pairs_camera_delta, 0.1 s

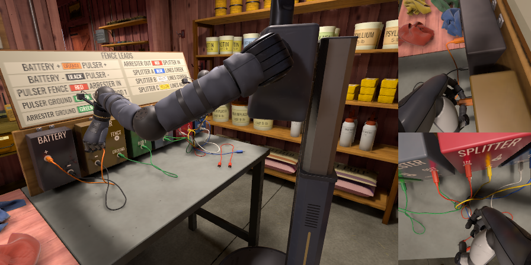R -5 -77 1115, -3 74 -68, -11 67 73, 16, tips 17 25 106, 17 69 108, 7 43 74, -10 41 66, -22 39 59. L -406 60 898, -10 62 78, 34 -71 61, 1, tips 13 -35 105, 19 -58 108, 7 -45 62, -10 -43 56, -22 -42 51. Base. Camera 471, -2 -95 -31

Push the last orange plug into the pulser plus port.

R: position x=-2 y=+1 z=+3 rotation rx=-0.1 ry=+0.0 rz=-0.1 grip=+1 thumb thumb_x=+0 thumb_y=+0 thumb_z=+0 index index_x=+0 index_y=+1 index_z=+0 middle middle_x=+0 middle_y=+0 middle_z=+0 ring ring_x=+0 ring_y=+0 ring_z=-1 little little_x=+0 little_y=+0 little_z=+0 | L: position x=-5 y=-4 z=+8 rotation rx=+0.2 ry=+0.3 rz=+0.3 grip=-1 thumb thumb_x=+7 thumb_y=-18 thumb_z=-10 index index_x=+4 index_y=+20 index_z=-12 middle middle_x=+0 middle_y=-1 middle_z=-1 ring ring_x=+0 ring_y=+1 ring_z=+0 little little_x=+1 little_y=+0 little_z=+0 | base forward=+0 left=+0 turn_left=+0.0
